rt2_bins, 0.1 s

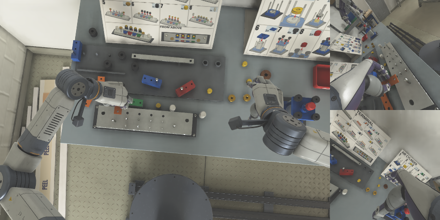R 498 -162 264, 0 0 -100, 100 1 0, 96, tips 15 -12 123, 21 106 124, 4 106 125, -13 107 122, -28 104 102. L 485 246 105, -1 1 -100, -4 100 1, 11, tips 15 -33 124, 23 -57 125, 6 -61 125, -10 -42 57, -22 -41 52. Camera 325 86 1078, 16 0 -99, 9 -100 1

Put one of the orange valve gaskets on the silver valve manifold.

0 128 128 128 128 128 128 0 128 128 128 128 128 128 128 128 128 128 128 128 128 128 128 120 114 124 127 129 129 255 128 128 128 128 128 128 128 128 128 128 128 128 128 128 128
